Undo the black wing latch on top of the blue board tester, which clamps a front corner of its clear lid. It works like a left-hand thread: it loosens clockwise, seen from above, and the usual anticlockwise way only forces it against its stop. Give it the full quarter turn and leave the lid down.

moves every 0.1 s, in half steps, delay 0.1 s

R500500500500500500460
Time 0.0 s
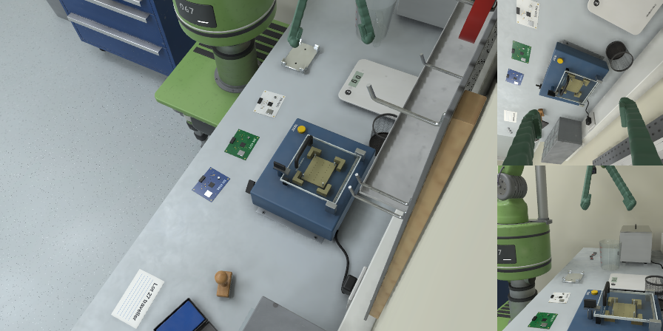C558 R527703447497581442600505501140e472581550

R497502497501504498460
R491506490504510493460
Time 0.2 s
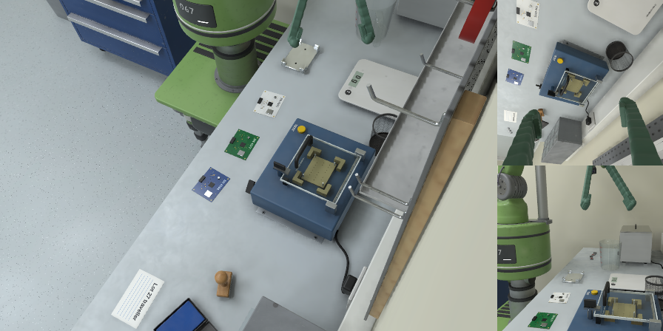C558 R527703447497581442600505501140e472581550

R484512480508520485500
R477516471510530476500
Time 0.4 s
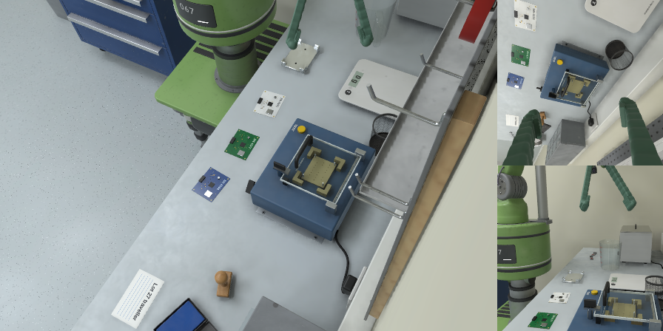C558 R525704446497583444600501496139e472581549

R469522466512540469460
R463526459514548464460
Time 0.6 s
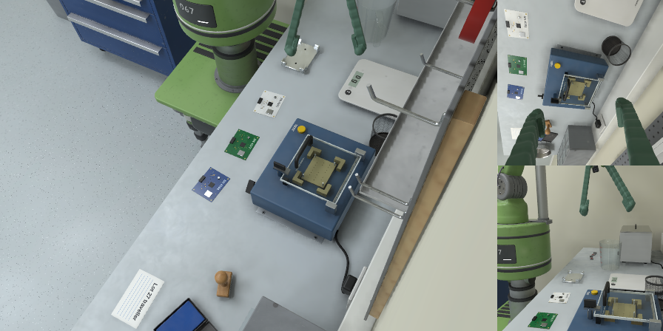C558 R522706442498585448598492483124e472581547

R461528455516552462460
R461530453514552462460
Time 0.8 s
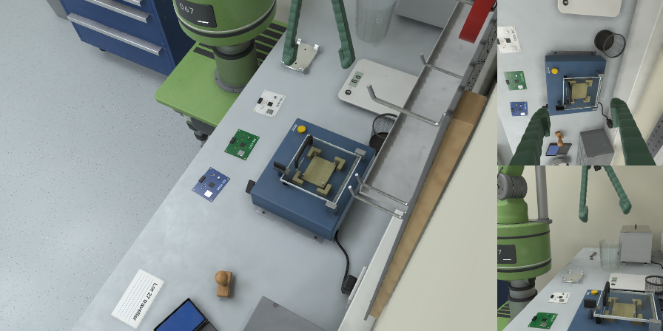C558 R518709438501588453591480464106e471582543

R460530456514552462460
R461528455511554461460
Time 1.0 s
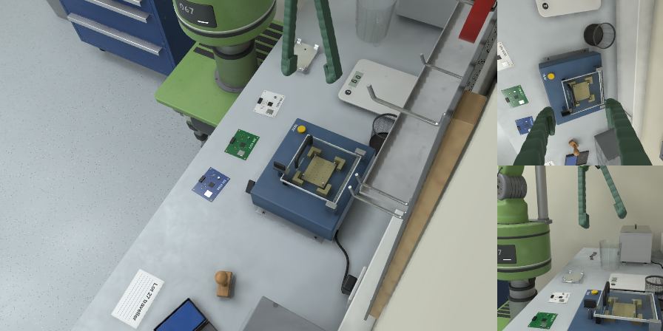C558 R514712433505590458578470445088e470584538

R460530456512554463460
R460532456512554463466
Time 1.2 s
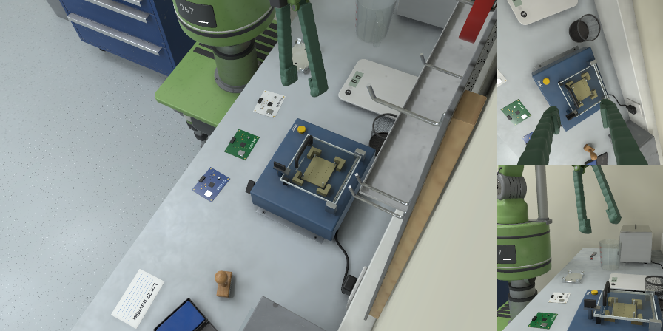C558 R510716428510591461560463429070e468585534

R460534456512556465500
R458536458515556466500
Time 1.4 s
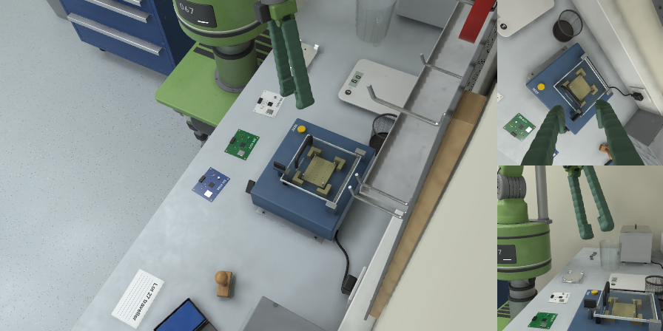C558 R505719423515592463538460417052e466587529

R457536463517554468500
R454538466519554467500
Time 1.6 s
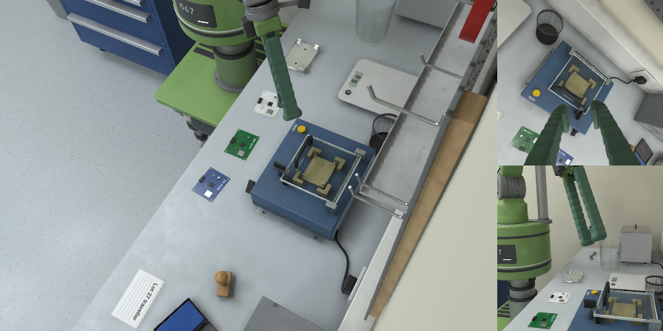C558 R501723418519592465514462408040e464589523

R454542466523554466500
R453546468526552467500
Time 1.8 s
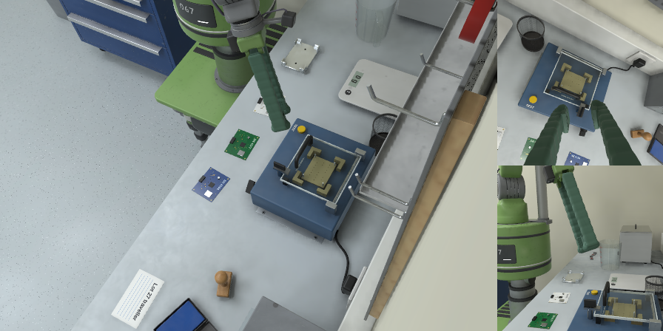C558 R496728415524592469490470405040e462592517

R454544472524546470500
R460538479524540474500
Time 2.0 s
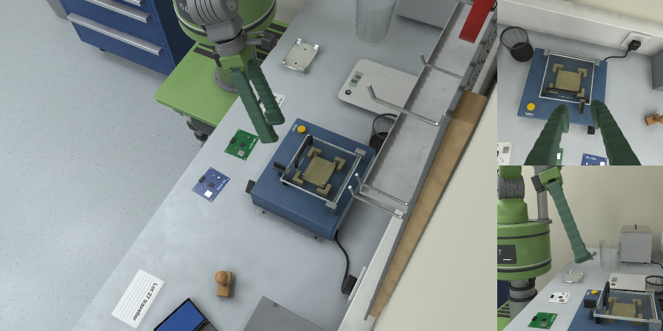C558 R490733411529592473469482407040e458596511

R468530484519530480500
R480522489512520486500
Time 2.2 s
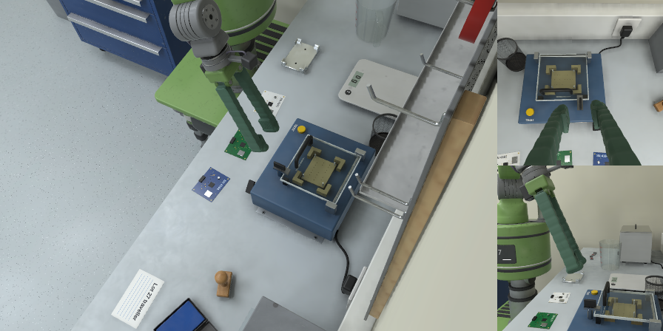C558 R486736409535591477455494411040e454600505

R488512495506512492500
hold
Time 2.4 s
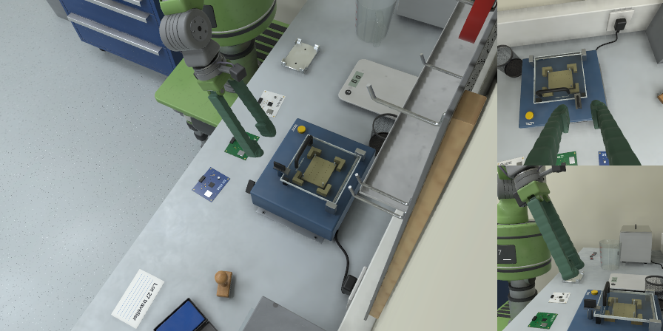C558 R484739408537590478450500414040e452603502

hold
hold
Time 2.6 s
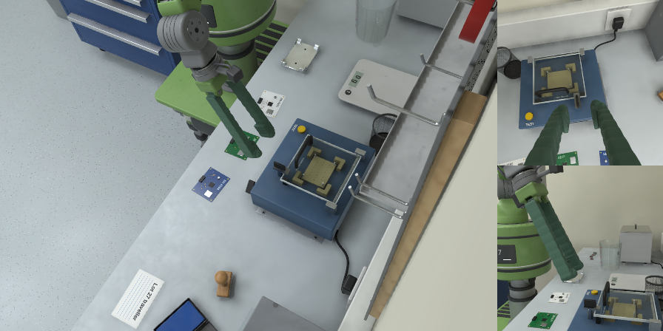C558 R484739408538590478449500414040e451604501

R508510498500500500482
R517522493
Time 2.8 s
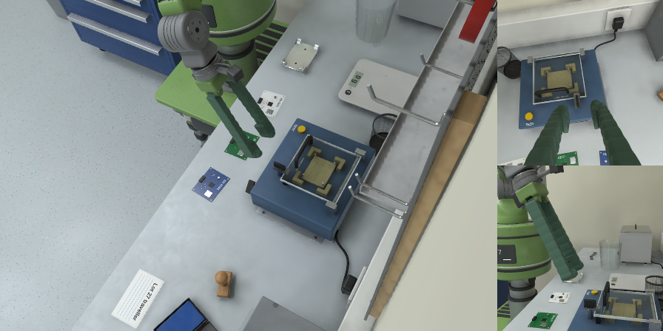C558 R484739408538590478449500414040e451603501

R526536488
R529544487498498501500
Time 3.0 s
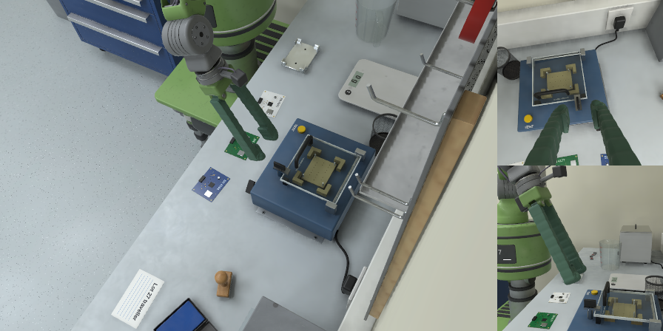C558 R486742407538590478449500414040e452605500

R529546487
R528546488
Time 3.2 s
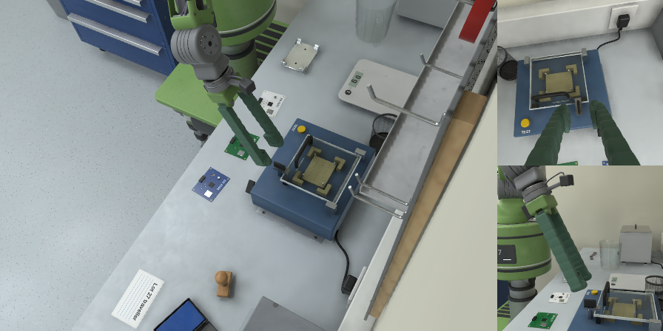C558 R490747405538590478449500414032e454608497

R522542491
R515536493
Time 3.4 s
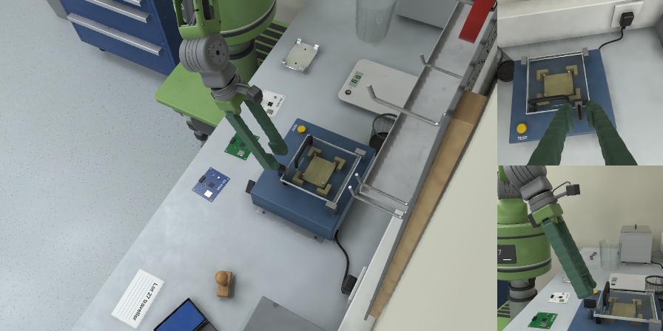C558 R493752404538590478450500414022e456611494

R509526495
R506518498
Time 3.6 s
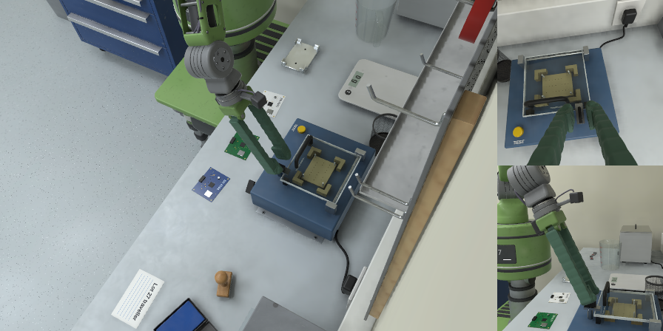C558 R494756404538590478449500414022e457614492

R502510499
hold
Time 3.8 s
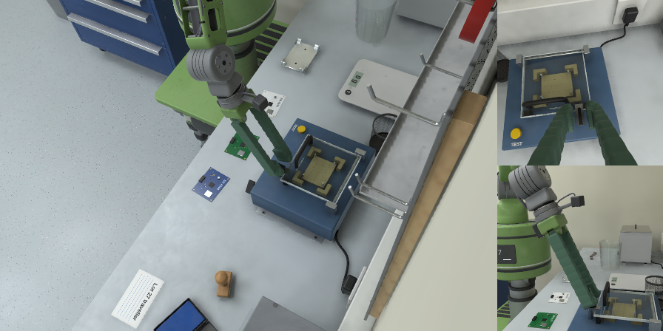C558 R495758403538590478449500414022e457615491

hold
hold
R500500500500500500478
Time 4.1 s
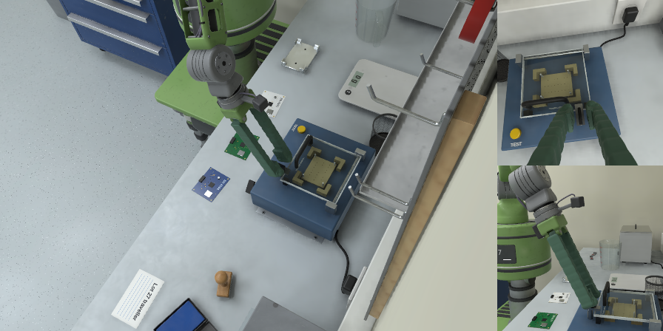C558 R494758403538590477449500414022e457616490

hold
hold
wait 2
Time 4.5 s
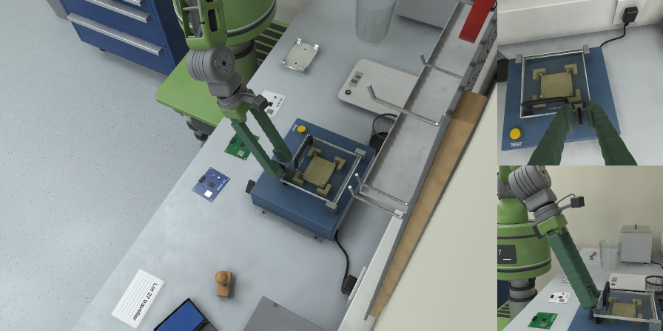C558 R494758403538590477449500414019e457616490

hold
hold
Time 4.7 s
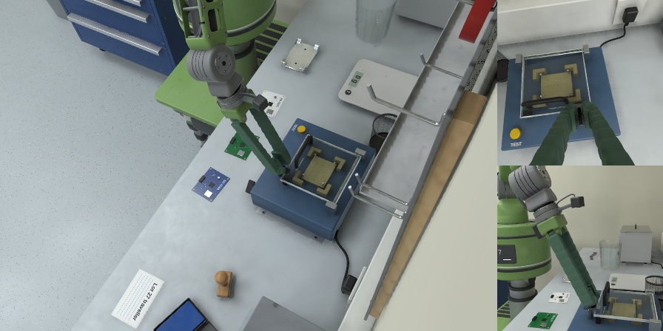C558 R495758404538590478449500414006e457616490

hold
hold
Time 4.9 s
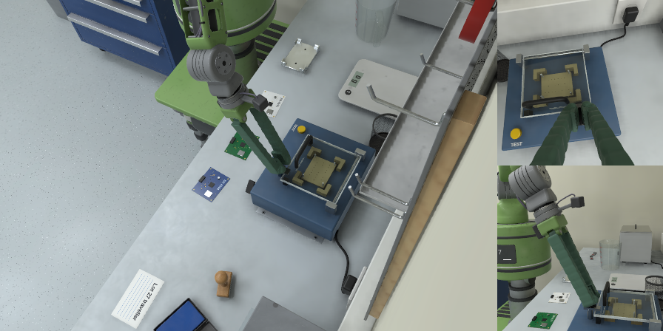C558 R495758403538590478449500414005e457616490

hold
R499498498500502500500
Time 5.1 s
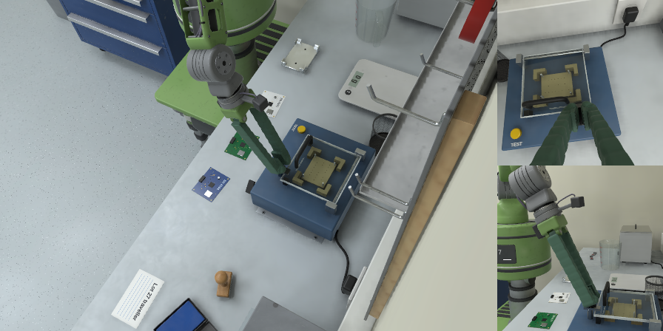C558 R495758403538590478449500414005e457616490

R499498498500510500500
R499498498500520500500
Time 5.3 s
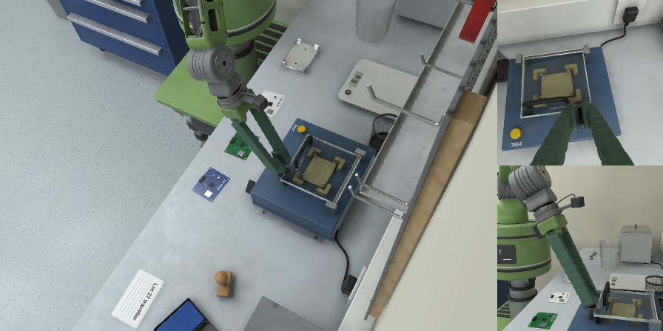C558 R495758403538590477449500414005e457615491

R499498498500528500500
R499498498500536500500
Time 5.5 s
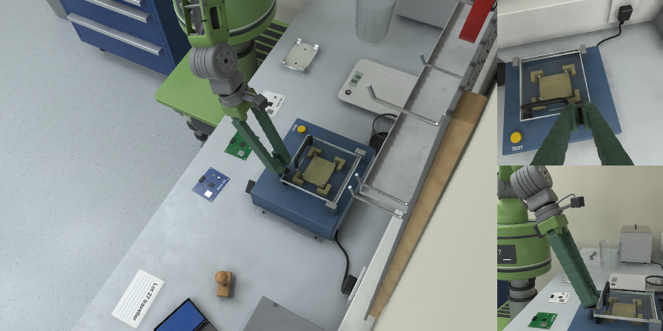C558 R495758403536590475443500418005e458614491

R499498498502538499500
R499498498502536499500
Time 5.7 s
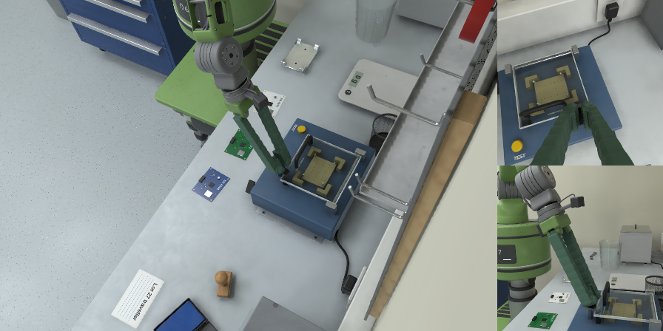C558 R494758403532590470432499426005e460612493

R499498498502536499500
R500498500500538500500
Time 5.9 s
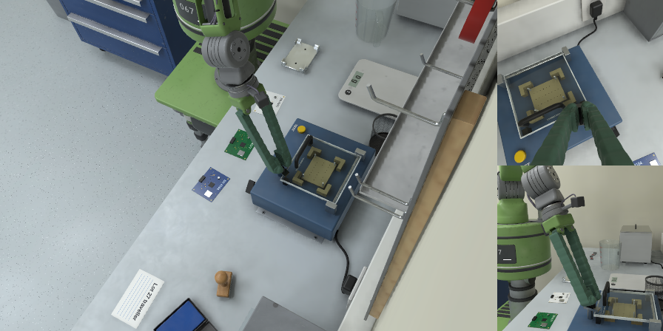C558 R494758403528590466423500437005e462611495

R500498500502538499500
R500498500502532499500
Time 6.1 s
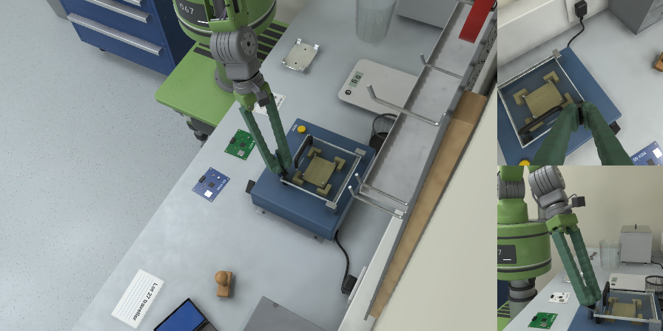C558 R494758403522590462414499449005e464610496

R500498500501526498500
R500498500499524498500
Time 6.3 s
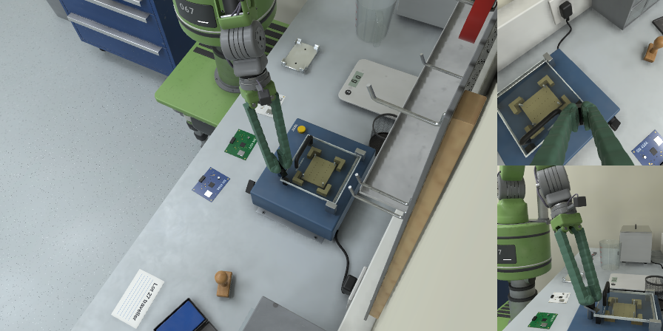C558 R494758403516590460408499460005e467609497

R500498500499524498500
R501498502501524498500
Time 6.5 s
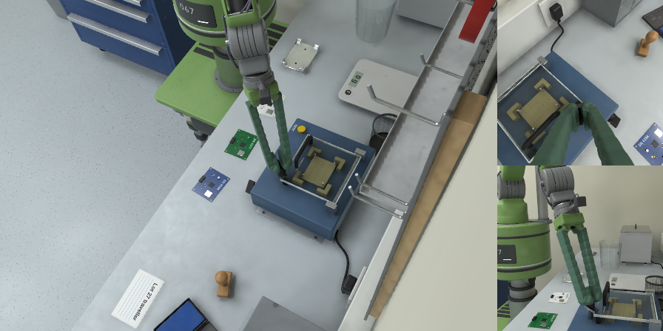C558 R494758403513590458405499468005e468609498

R501498502501524498500
R501498502499524498500
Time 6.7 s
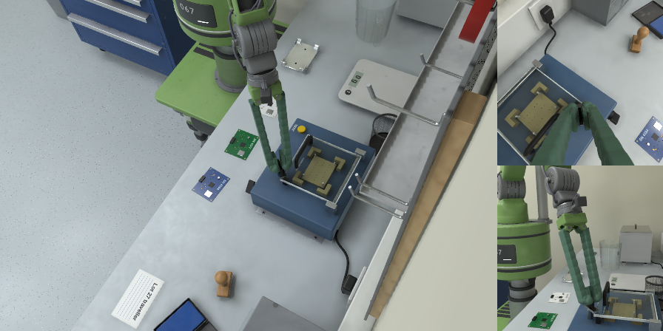C558 R494758403509590458403499477005e470609498

R501498502499528498500
R501498502499532498500
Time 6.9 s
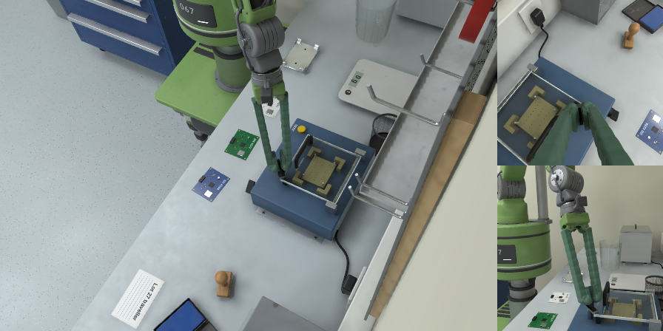C558 R494758403505590457401499486005e472609499

R501498502499536498500
R501498502499538498500
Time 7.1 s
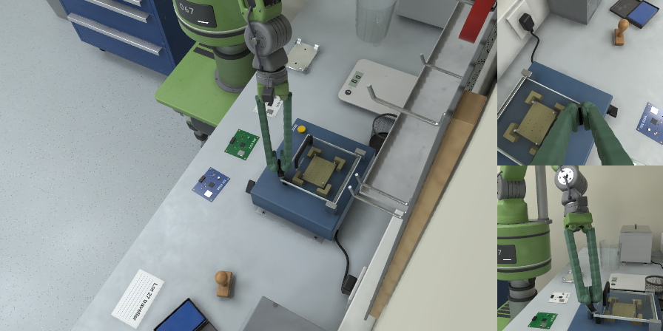C558 R494758403499590456400499498005e474610499

R501498502499538498500
R502498501499536498500
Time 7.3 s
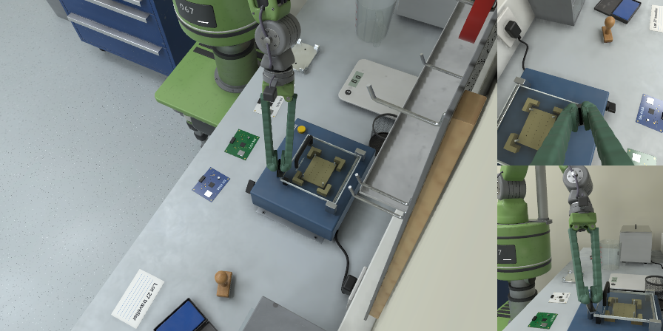C558 R494758403493590456401498513005e477611499

R502498501499536496500
R502498501499536496500
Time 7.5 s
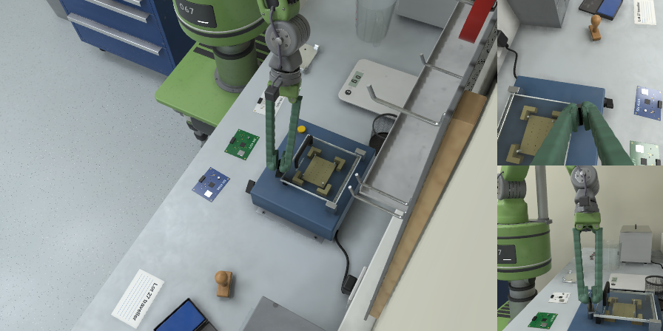C558 R494758403487590458404498527005e480612499

R502498501499534498500
R502498501499528498500
